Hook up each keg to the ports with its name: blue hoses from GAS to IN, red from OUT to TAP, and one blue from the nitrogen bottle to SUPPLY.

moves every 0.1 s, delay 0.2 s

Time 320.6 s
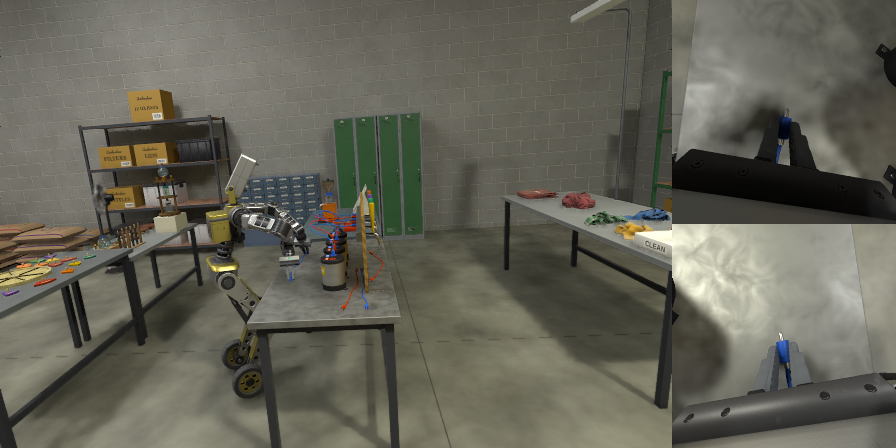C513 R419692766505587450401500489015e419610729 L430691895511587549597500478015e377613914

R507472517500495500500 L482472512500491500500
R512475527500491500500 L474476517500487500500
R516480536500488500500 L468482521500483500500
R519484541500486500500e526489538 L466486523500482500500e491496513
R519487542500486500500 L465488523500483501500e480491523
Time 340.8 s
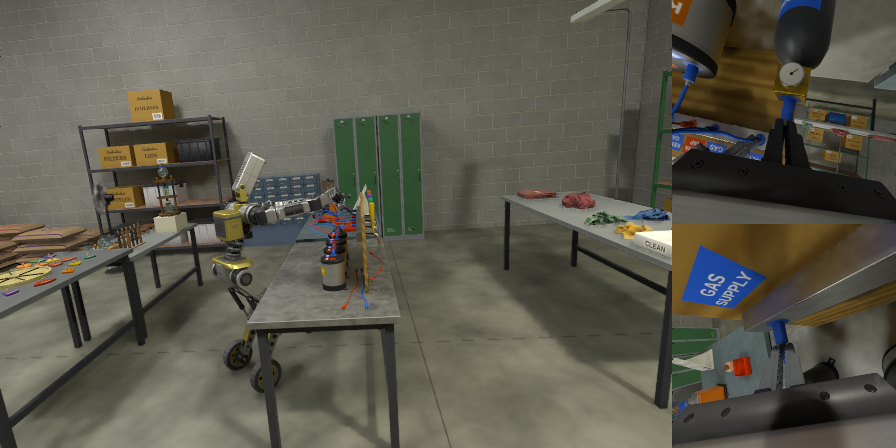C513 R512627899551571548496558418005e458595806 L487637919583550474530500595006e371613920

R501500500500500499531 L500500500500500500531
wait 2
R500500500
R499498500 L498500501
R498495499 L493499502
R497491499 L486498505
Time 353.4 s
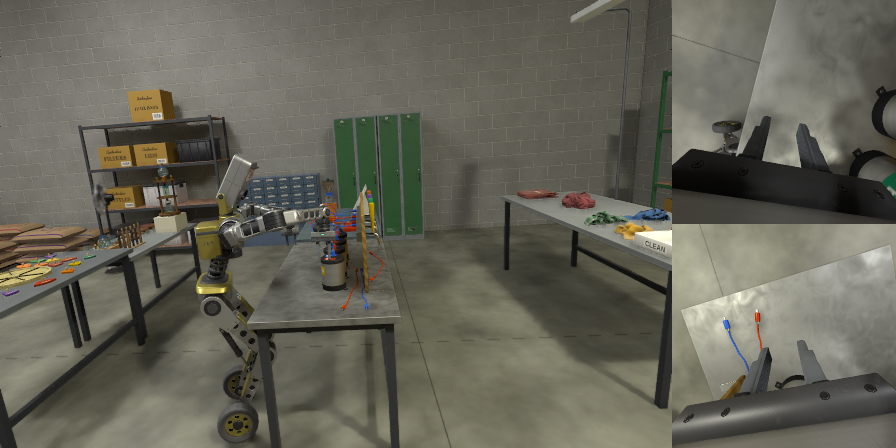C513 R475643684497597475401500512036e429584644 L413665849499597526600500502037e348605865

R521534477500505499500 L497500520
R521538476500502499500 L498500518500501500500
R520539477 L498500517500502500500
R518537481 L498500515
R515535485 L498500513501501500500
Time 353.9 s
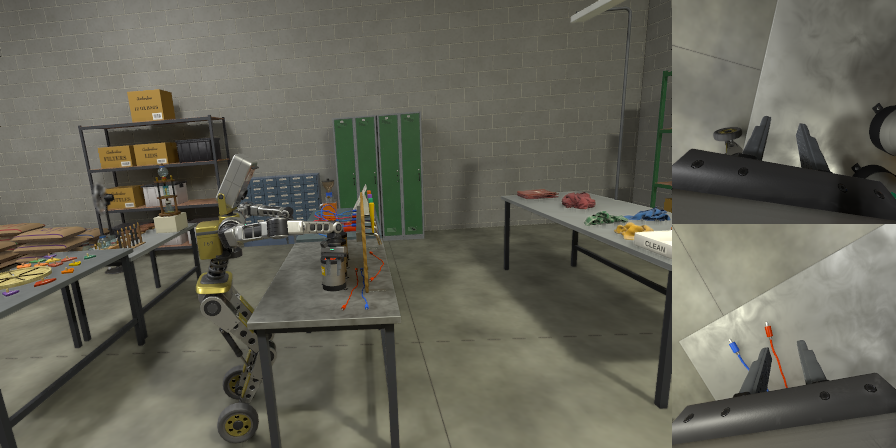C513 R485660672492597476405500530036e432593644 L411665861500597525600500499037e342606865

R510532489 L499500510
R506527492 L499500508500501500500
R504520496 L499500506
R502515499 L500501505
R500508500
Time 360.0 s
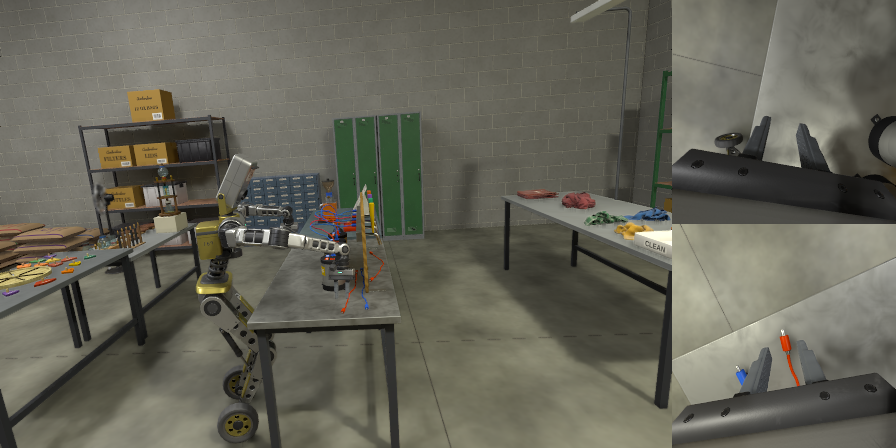C513 R492682656494597475403500523036e432604644 L410665868501597526600500496037e339606864

R500502500
hold
hold
R500507501
R501514501
R501518501499499500500
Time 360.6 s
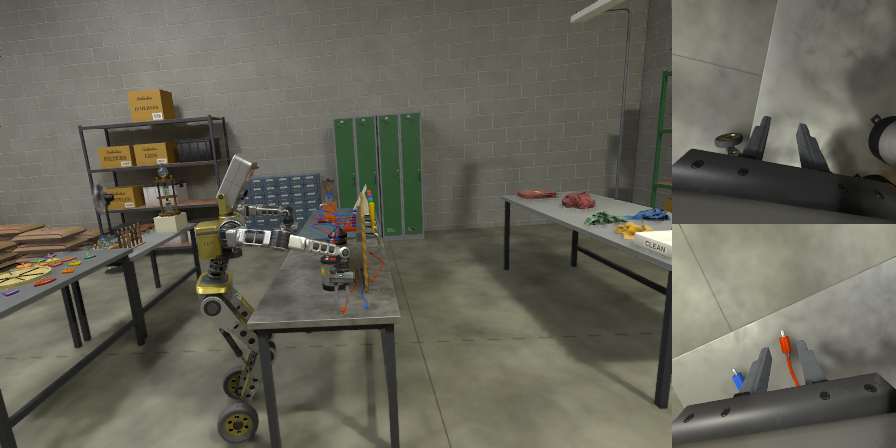C513 R492684656494597475403500523036e433605644 L410665868501597526600500496037e339606864

R500519500
R500517500
R500514500
R500510500
R500506500
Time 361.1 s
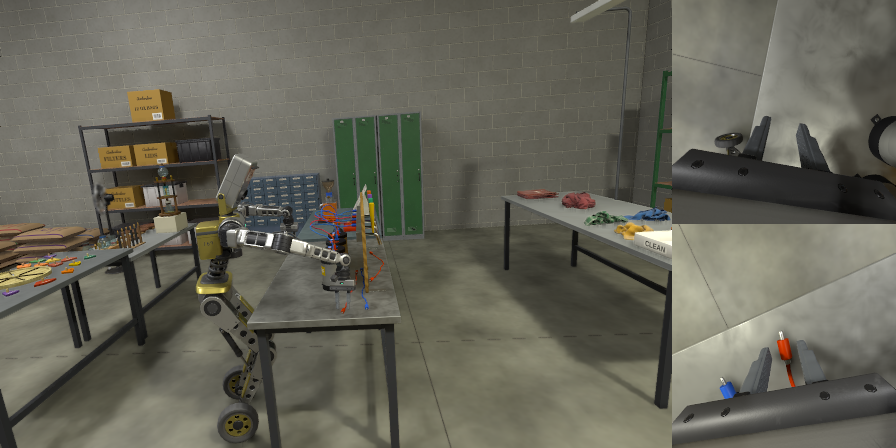C513 R492693656494596474403500523036e434610647 L410665868501597526600500496037e339606864

R500503500
hold
hold
R500500501500500500464
hold
R500500500
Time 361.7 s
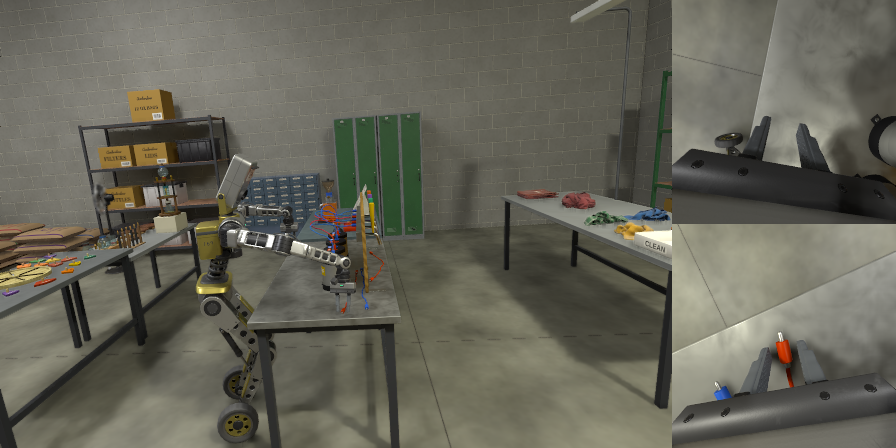C513 R492696656494596474403500523036e434612648 L410665868501597526600500496037e339606864

hold
hold
hold
R500494495
R499487489
R499479484
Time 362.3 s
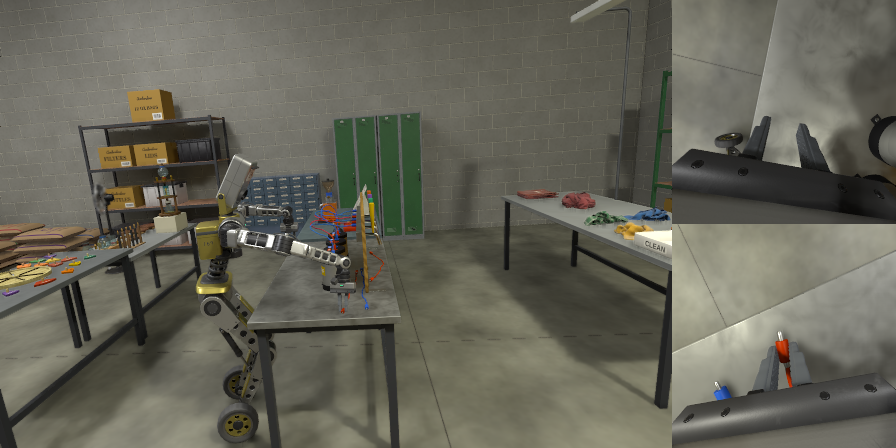C513 R492696656494596474403500523015e434612648 L410665868501597526600500496037e339606864

R498473482501500499500
R496466484502499498500
R495458488504499496500e480476475
R493452495506499494500
R490451501507498493500
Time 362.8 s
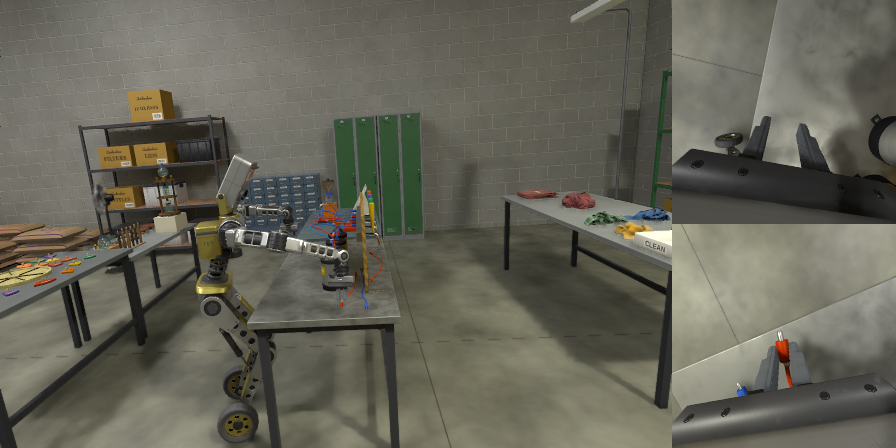C513 R491681648497597477402502522015e427602636 L410665868501597526600500496037e339606864

R488451506508498492500
R486451509508498492500
R485451511508498492500
R484452513508498492500
R483453514508498492500
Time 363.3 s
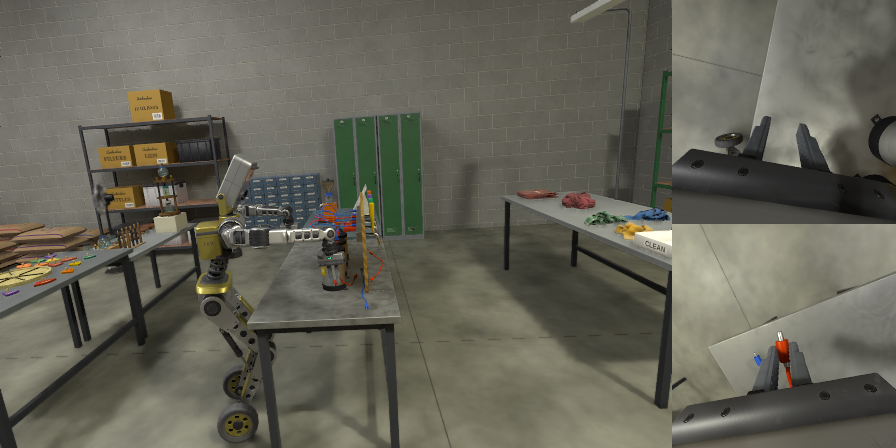C513 R486656649511599489403513520015e415596624 L410665868501597526600500496037e339606864

R483453514508498492500
R483453515508498492500
R481454517508497492500
R480456519506498494500
R478457520505499496500e493491498
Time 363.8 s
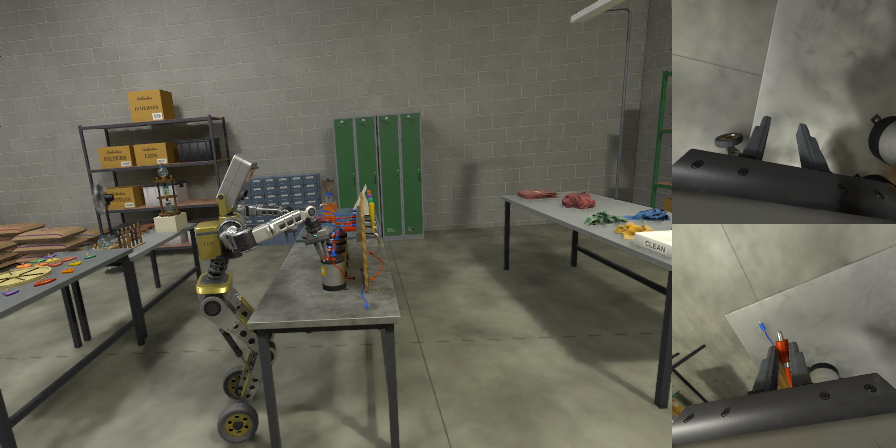C513 R476629657527596505405525519015e403596616 L410665868501597526600500496037e339606864

R477459522503499498500
R475461524
R474464526500500500500
R473465528
R472466529
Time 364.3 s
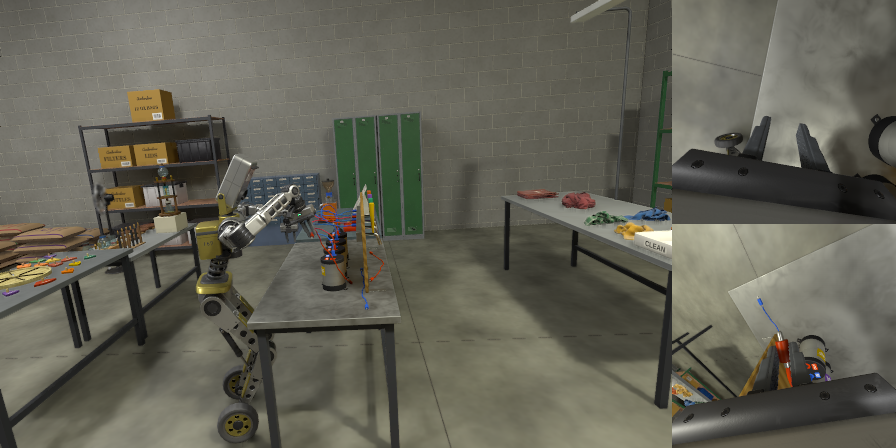C513 R462604670534593513407531519015e401588617 L410665868501597526600500497037e339606864

R473467530
R474469532e506471516
R475471535e505468519
R478474539
R482477543
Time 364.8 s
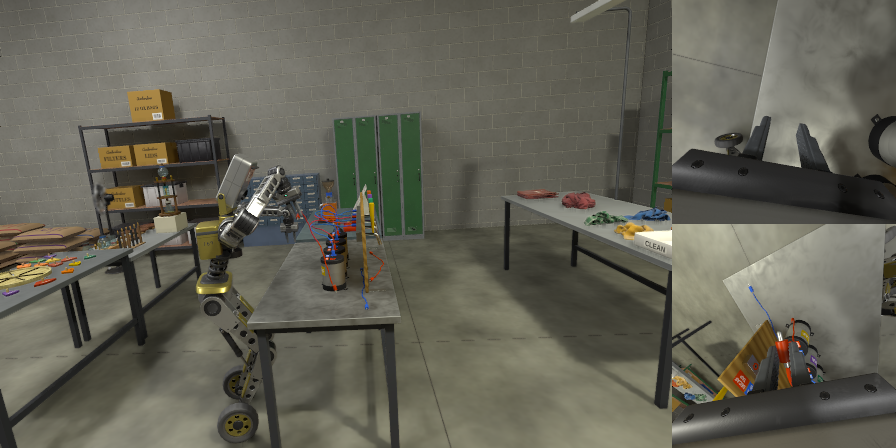C513 R446585686534593513407531519015e405573625 L410665868501597526600500496037e339606864

R486482547
R489487549
R494493551e508474536
R497497552e508476538
R499498552e509480541
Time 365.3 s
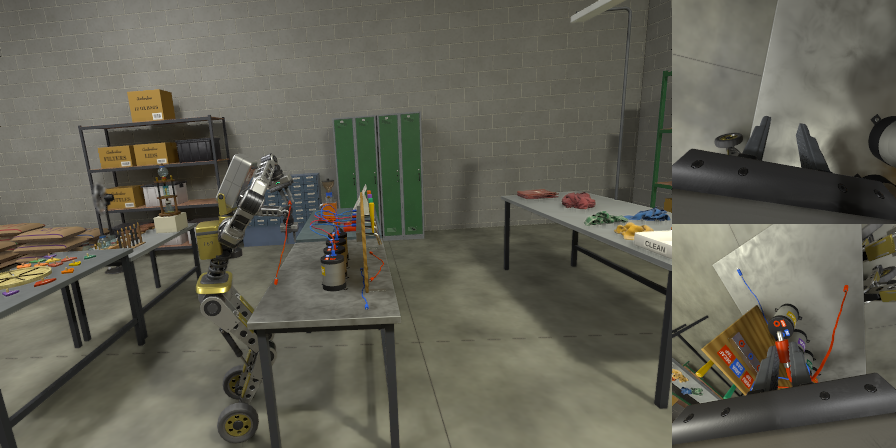C513 R437575711534593513407531519015e410557644 L410665868501597526600500496037e339606864

R501500552e508484543
R502501552e507487545
R501500552e505488546
R500500553
R500500549
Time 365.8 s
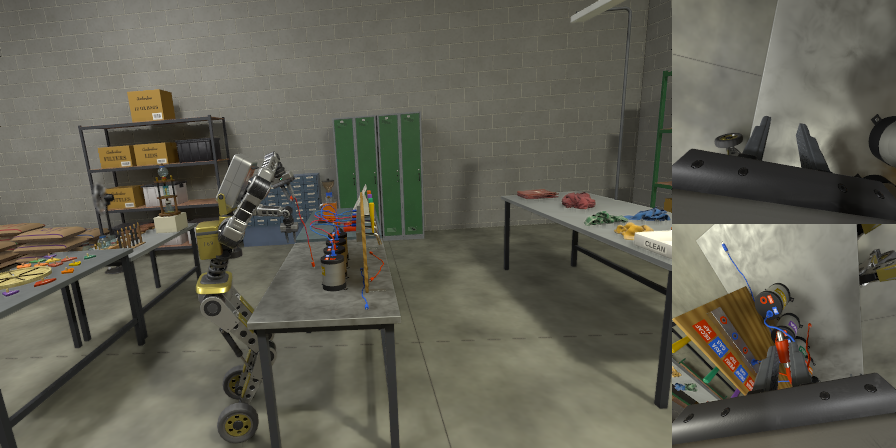C513 R436575737533593513407531519015e413549663 L410665868501597526600500496037e339606864

R501500530
hold
hold
hold
hold
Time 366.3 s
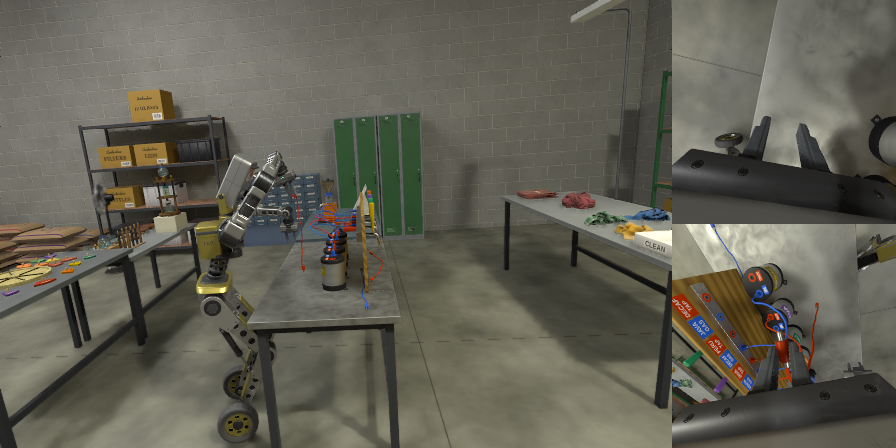C513 R436575757534593513407531519015e414547681 L410665868501597526600500496037e339606864

R500500500
hold
R500500510
R500500532
R500502548
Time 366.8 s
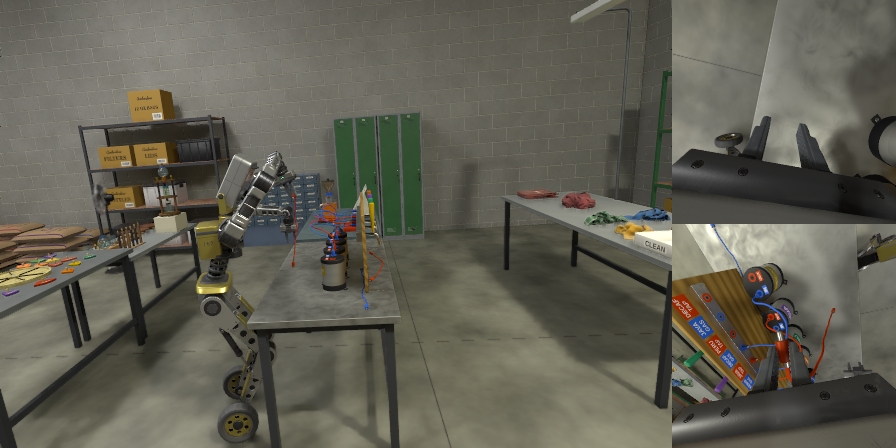C513 R436575757534593513407531519015e414547681 L410665868501597526600500496037e339606864

R501507551
R501514531499499501500
R500522493498499502500
R500525463497499503500e513501462 L500500498
R500522450497499504500e512501453 L501499496
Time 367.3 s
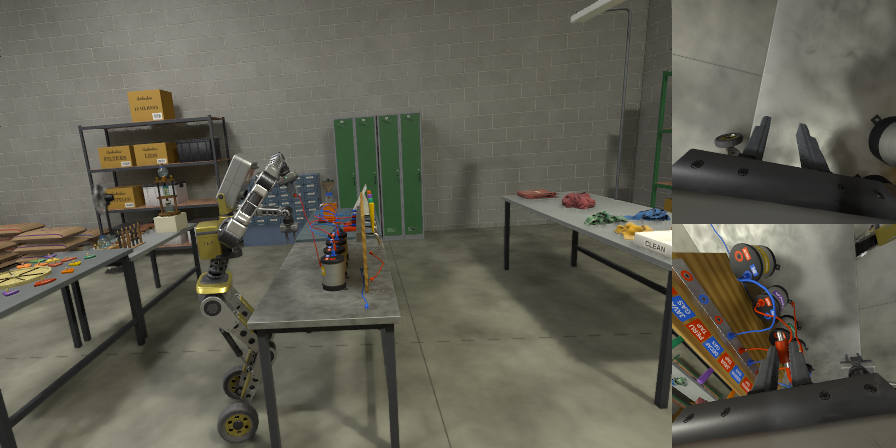C513 R436578777533594512406530518015e412549702 L410665869501597526600500497037e339606864

R499520450496499504500e510505454 L502500494501500500500
R499520451495499504500e508508457 L503501491
R500520450495499504500e506509458 L504501487501499500500
R500520449495499504500 L505501484502499500500
R499520450495499504500 L505502481
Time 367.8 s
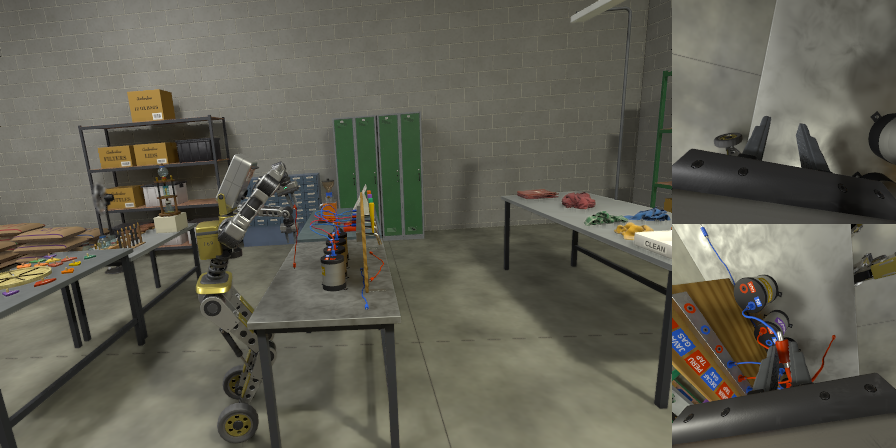C513 R436592750526596505404525513015e420552674 L411665865501596527600500497037e341606865

R499521451495499504500 L506502478502500500500
R499523452495499504500 L507501475502500500500
R500526454496499504500e496519463 L509502472503499500500
R501530457496499504500e495520465 L509502470503499500500
R501534460495498504500e496522469 L509502468503499500500
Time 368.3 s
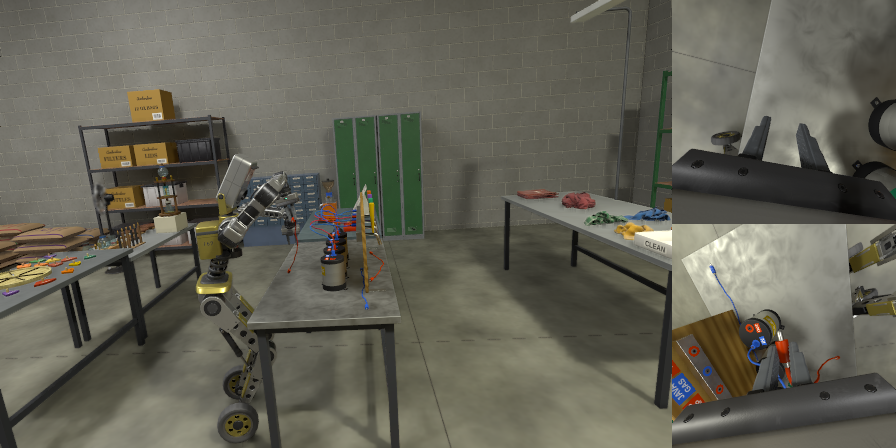C513 R437604723519598497402520509015e420562651 L415666853500595531600501498037e350606864

R501537463495498504500 L510503467503499500500
R501540467495499504500 L510503467503499500500
R501543470496499504500 L509502468503499500500
R501544473496499504500 L509502468502499500500
R501545474496499504500e497522485 L510502467502499500500e534499485
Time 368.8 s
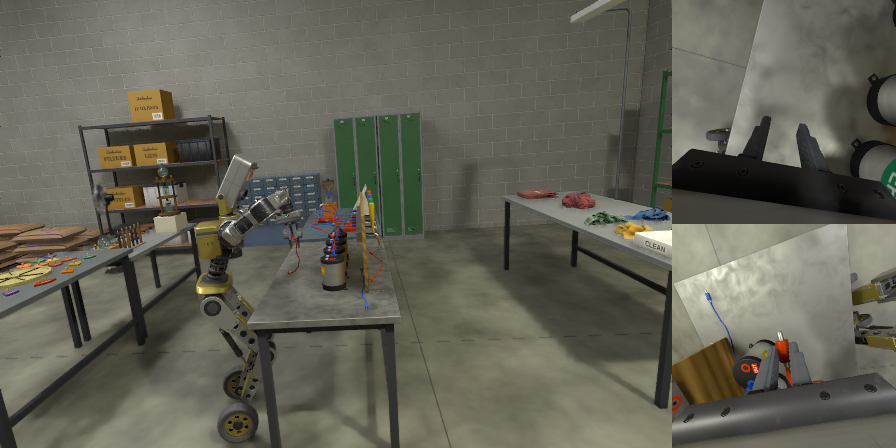C513 R438625702512599489401513505015e419576636 L421667835500593537600500500037e368607861

R502546475495499503500e497520487 L510502467503499500500
R502546476495499503500e498521488 L509502468503500500500
R502546476496499504500e498522490 L509503467503500500500e533498478
R501547478496499504500e499520492 L510503467503499500500e534490474
R501548479496499503500e501518496 L510502468503499500500e532486471
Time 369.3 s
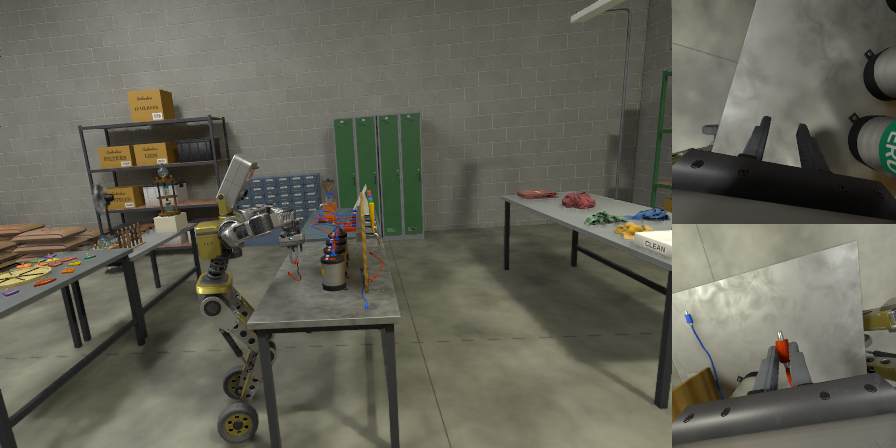C513 R439648689506598481400507503015e418586630 L426668819499591541600501501037e383608854

R501548482496499503500 L509502469503499500500e529487472
R501547486497499502500 L508502471502499500500e525488472
R501545490e505524500 L508502474502499500500e520493474
R501540494e504523500 L507501477502500499500e517496476
R501535496500500500500e504518502 L506501480502500500500e514494479
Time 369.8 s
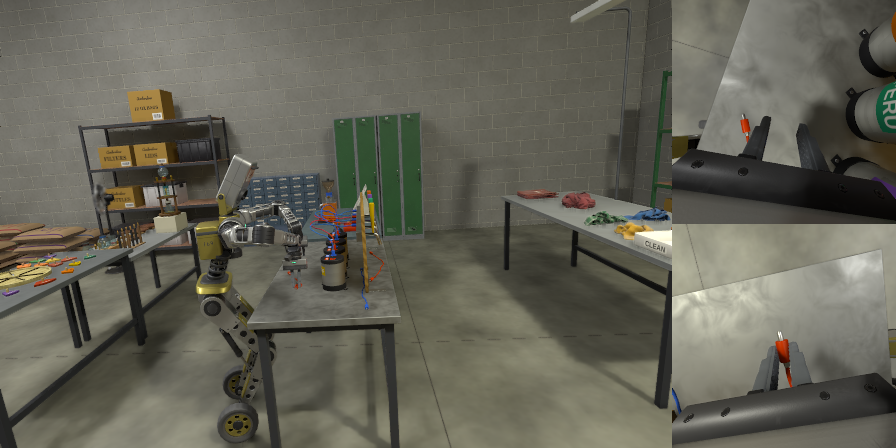C513 R439677678500596474400500500015e420599628 L431670800498588547600501503037e403601835

R500529498e503517503 L505501483e512492479
R500522499e502514502 L504501486501500500500e506494490
R500515500e502510503 L503501489
R500509501e501506501 L502500492
R500504500e501501501 L501500496
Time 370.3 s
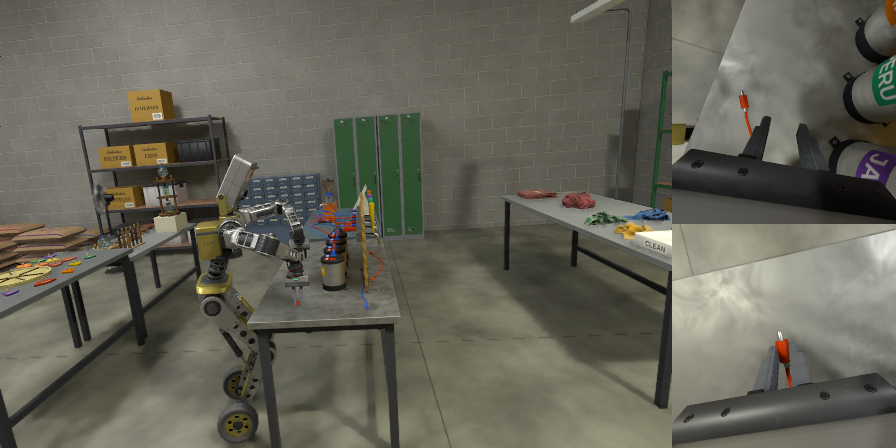C513 R440694676500596473400500500015e422608629 L434670791498587550600500504037e409599826

R500501500
hold
hold
R500500500
hold
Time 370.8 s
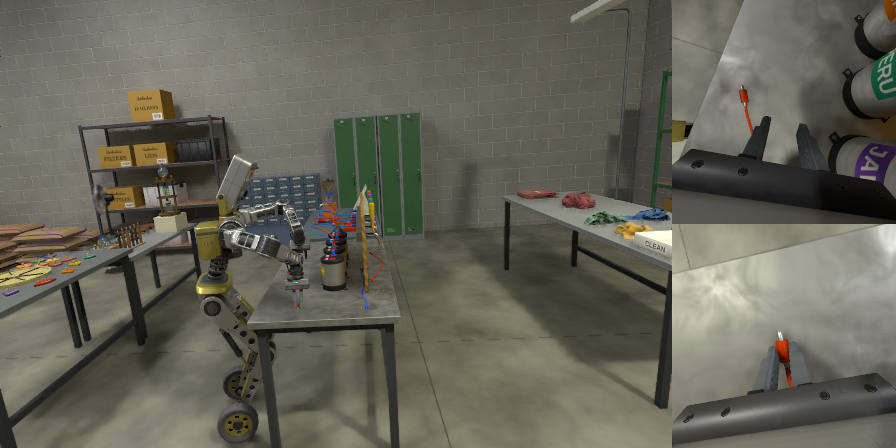C513 R440696676500596474400500500015e422608630 L435670789498587550600500504037e410599825

L501500501
hold
hold
hold
R500500500500500500521
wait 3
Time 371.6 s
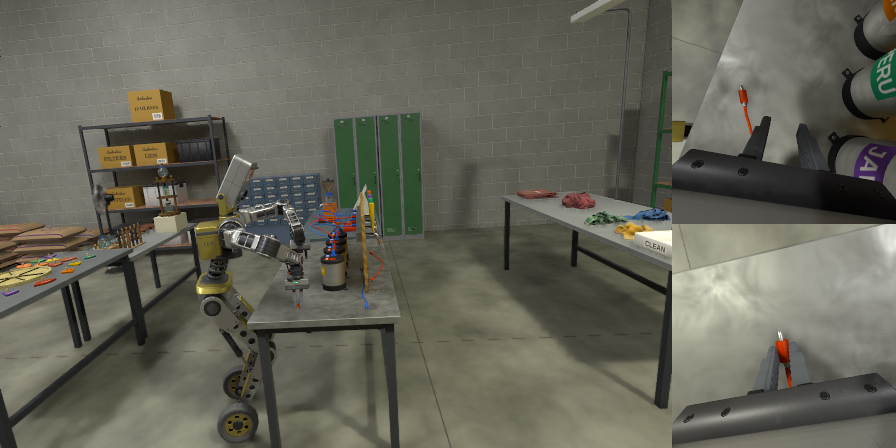C513 R440696676500596474400500500035e422608630 L435670789498587550600500504037e410599825

R500498500 L497500501500499500500
R500494500 L492500502500497500500
R500490500 L486500504500495500500
R500486500 L480500506500493500500
R500481499497500500500 L473500509500491500500e494491508
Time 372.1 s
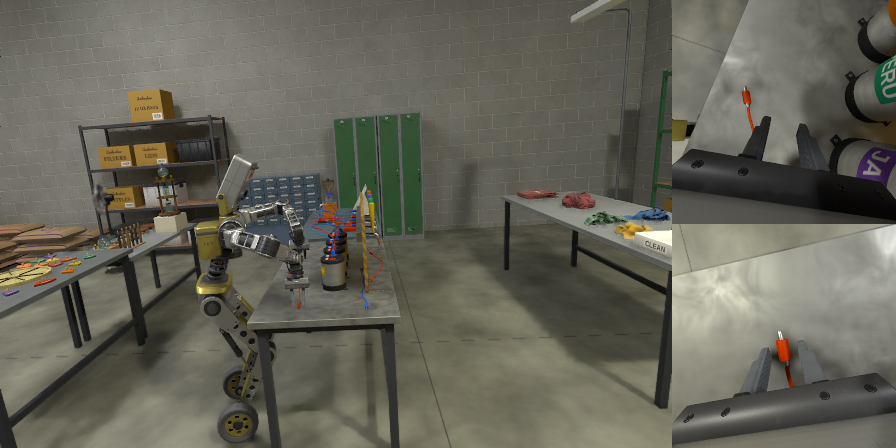C513 R440693676500596474400500500036e421607629 L432670790496587550600500508037e409599827

R500477499494500500500 L466500511501488500500e492487511
R500474499491500500500 L460502513500486500500e489495516
R500471499489500501500 L456504515500485500500
R500474499489500501500 L461509516500485500500
R500486500490500500500 L474518515500486501500
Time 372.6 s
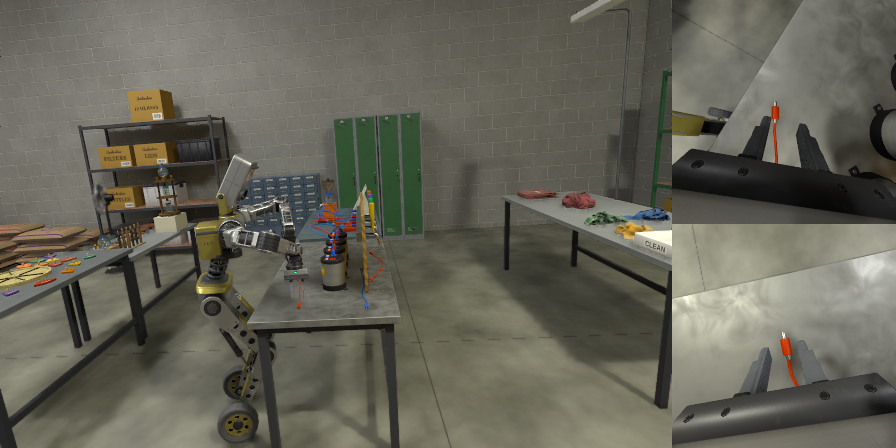C513 R440682675500593464400500500036e422603630 L415671796487587548596499528037e405596832

R500500501491500500500 L492523511500488501500
R500511500494500501500 L509521505500493500500
R500516499497500500500 L517515501500497500500
R500514499 L516510499
R500509500500500500500 L511507499
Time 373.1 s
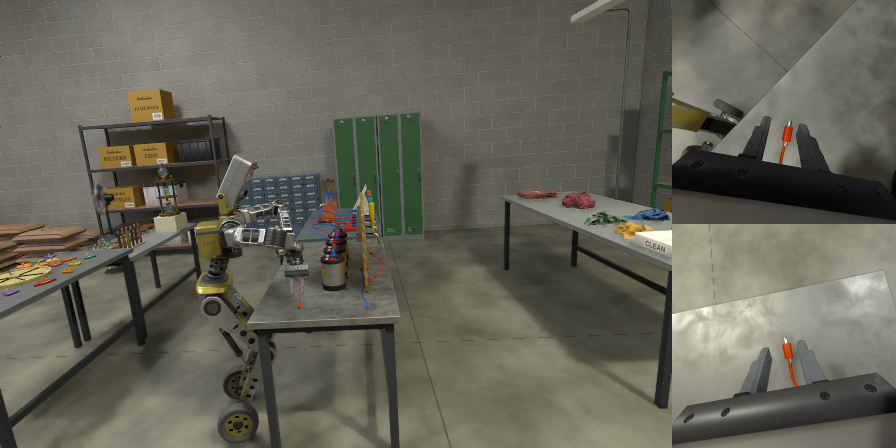C513 R440680675500586450400500500036e429602638 L409681801476587544588500547037e401603839

R500504501
hold
R500500500
hold
R500503500 L501503500
R500510500 L500510500
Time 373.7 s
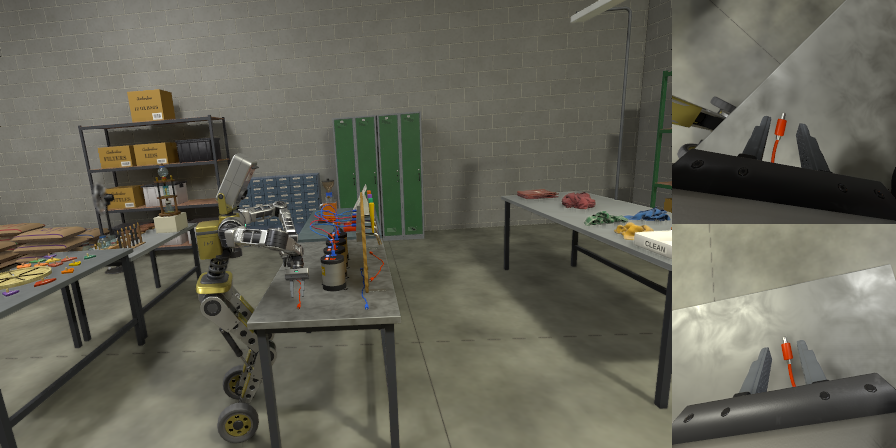C513 R440683675500586450400500500036e430604639 L412683801477587544588500547037e402604837

R500516500501501500500 L500516500
R500519500 L500519500
R500518500 L500518500500501500500
R500516500 L500516500
R500512500 L500512500
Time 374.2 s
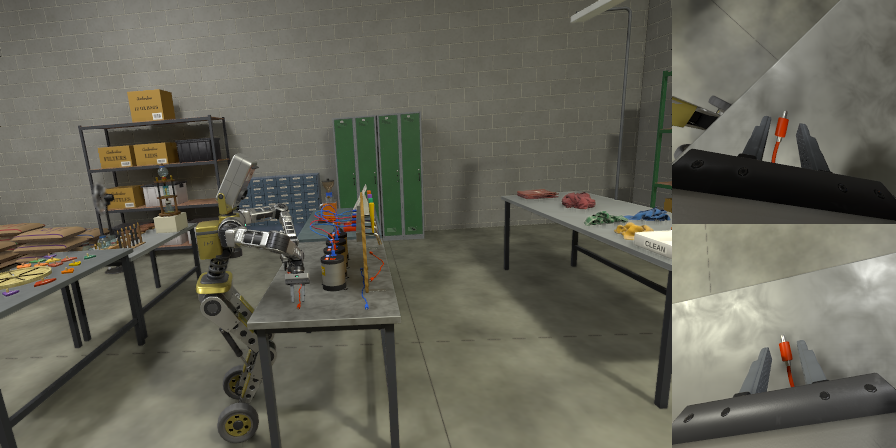C513 R440691675500587450400500501036e431608641 L412691801477587544588500547037e403609836

R500509500 L500509500
R500505501 L500505500
R500502500 L500502500
hold
hold
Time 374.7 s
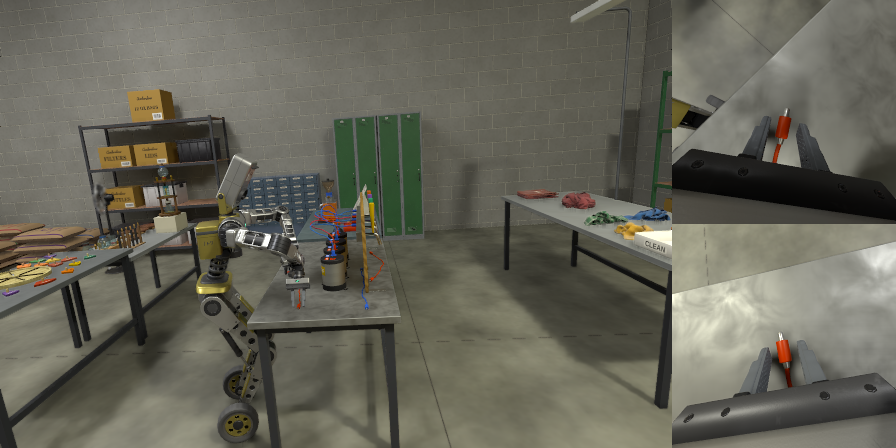C513 R440695676500587450400500501036e431610642 L412695801477587544589500546037e403611835

R500500500500500500464 L500500500500500500464
hold
hold
hold
hold
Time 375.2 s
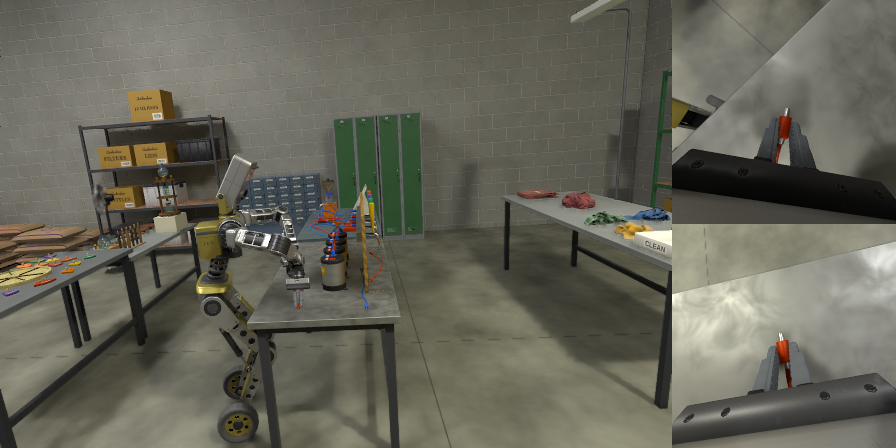C513 R440695675500587450400500501015e431610642 L412695801477587544589500546015e403611835

hold
R500495500 L500495500
R500489500 L500488500
R500483501500499500500 L500482501500501500500
R501479503500498500500 L501478503500503500500
R503474506499494500500e500484501 L503473506500507500500e499492503
R505470510500490500500 L504471510500511500500e493478507
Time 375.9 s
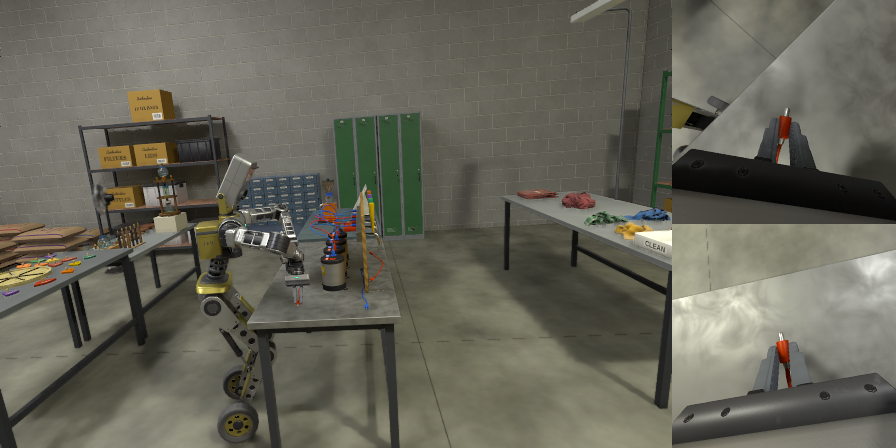C513 R440688676501587451400500499015e430607640 L412688802478587545590500544015e402607837

R507469515500488500500 L506471516500513500500
R509472520500488500500 L508472519500513500500
R509478521499489500500 L508478519500512501500
R508483520499490500500 L508483518500510500500
R507487516500492500500 L506488515500508500500
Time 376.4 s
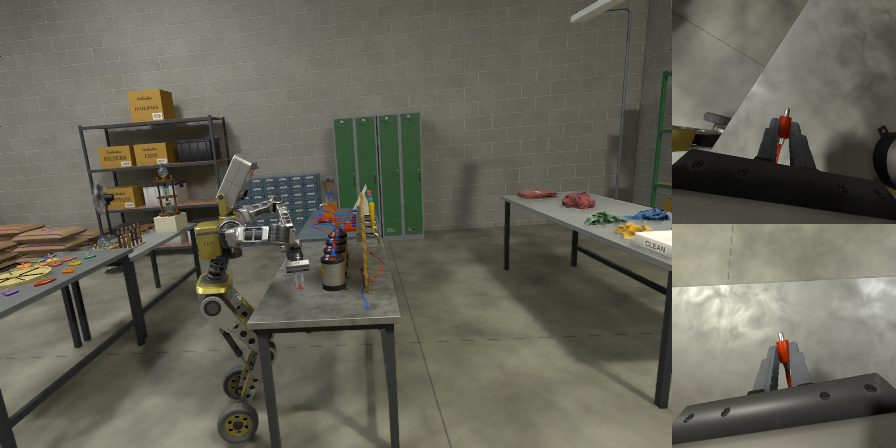C513 R443674684510587451402500480015e432599643 L415674809488587548597500525015e397597842

R505491512501494500500 L504491511500506500500
R503495507 L502495506501503500500
hold
hold
hold
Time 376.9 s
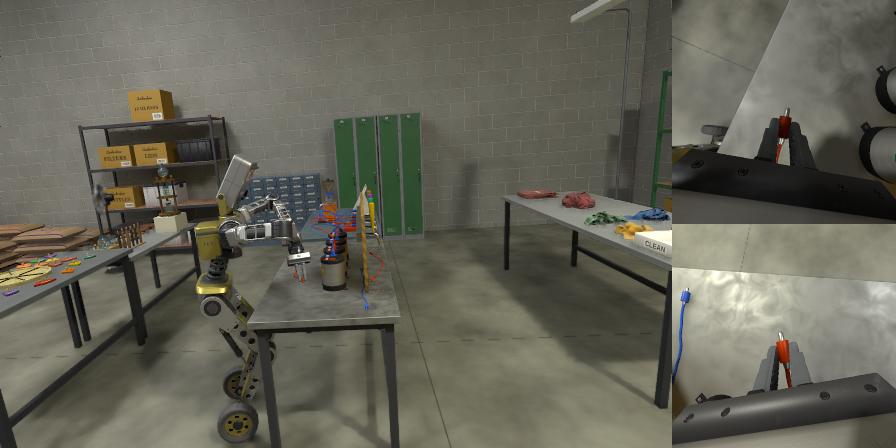C513 R446669691515587453405500469015e435596649 L417669815493586550599500514015e391593847

B500500501
B498500509
B494500524
B491500541
R499500501 B488499554
R500500501 L499500501 B486499562
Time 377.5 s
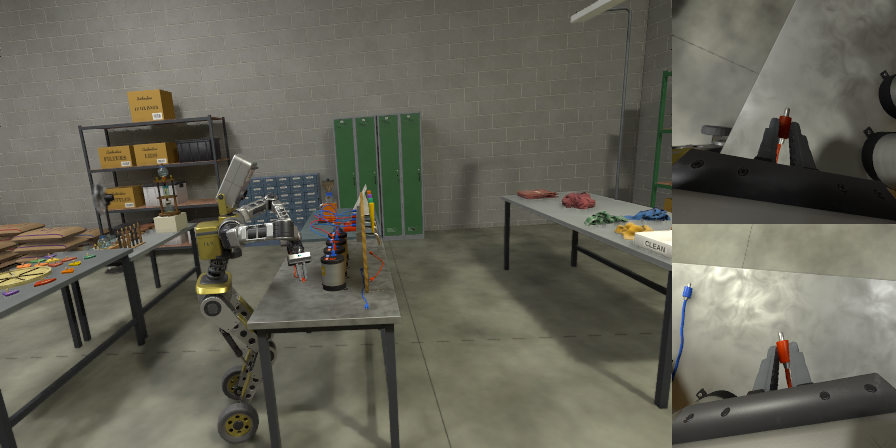C513 R446669695518587454406500465015e438596655 L412669818491586549598500519015e381593849

B485499566
R500499501 B485499565
B487499558
B490500547
B493500532
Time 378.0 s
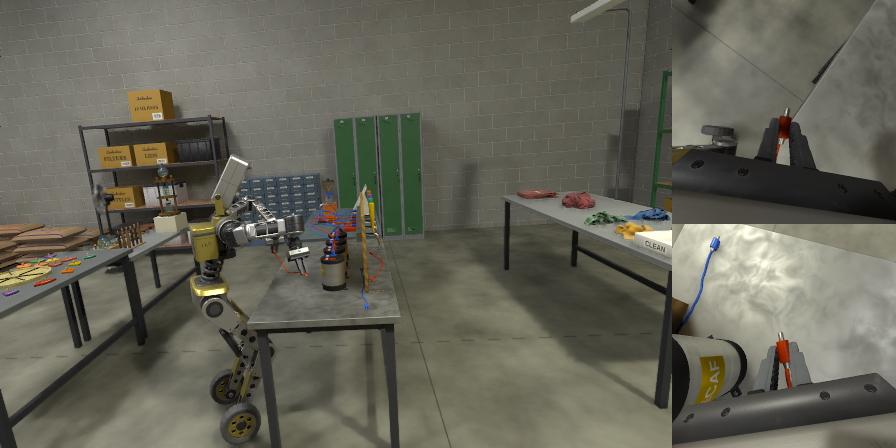C513 R445669718528587459417500444015e447596677 L382669829479587546591500542015e344593852

R500500499 L501500500 B497500516
R500501498 L502500499
hold
hold
hold
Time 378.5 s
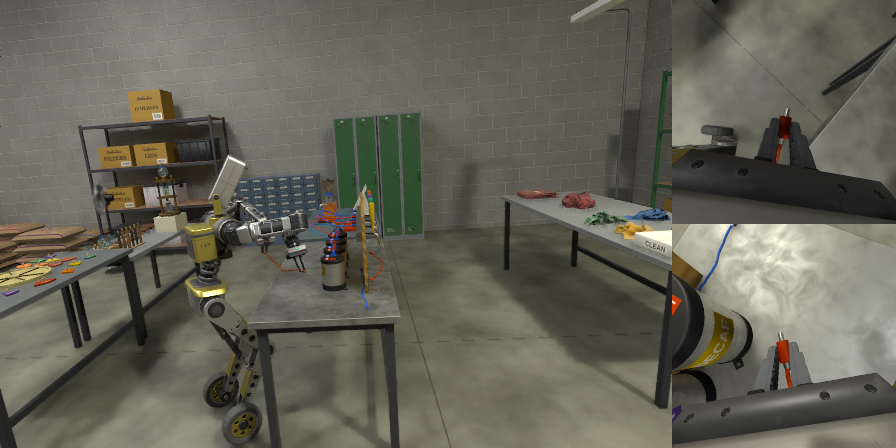C513 R443669726532587462422500437015e448596683 L372669831475586544587500549015e336593851

hold
hold
R500494502501499500500 L504501495498499498500
R499487505501497499500 L508502490497498496500
R499481507501495499500 L513503486495497494500
R499476509502494499500 L518503483493497492500
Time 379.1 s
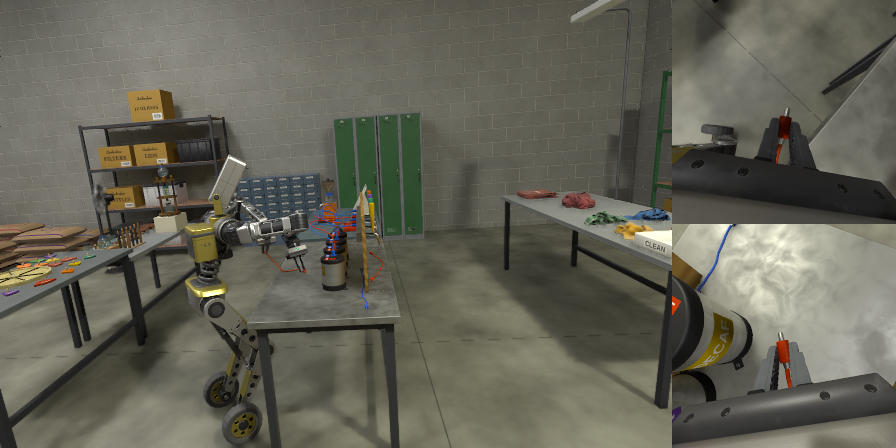C513 R443667726532587463423501436015e448594683 L373669830477588542587499550015e336594851

R498470511503493499500 L526502480492496490500
R498464513503491498500 L531499479491494489500
R498459515504490498500e493475499 L536496480489494488500
R497456517504489498500e490467500 L539493483488494487500
R497455518504489498500e489469499 L540490487489494486500
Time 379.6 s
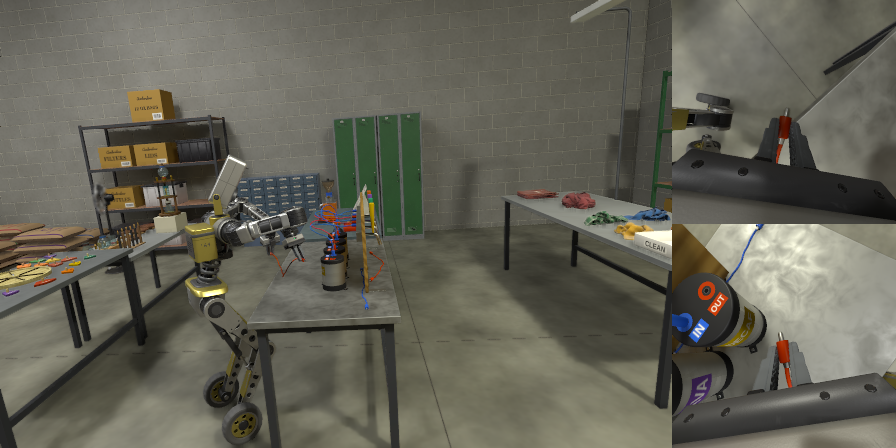C513 R442653732538588471432506427015e447588682 L385670821488595530582493557015e340595850

R498455518504489498500e490476498 L541488489489494486500
R502455519504489498500e491481497 L541486492488494486500
R507456520504489498500 L541484494488494486500
R515460521504489498500 L540483496489493486500
R523464522505489497500 L541483497489493486500
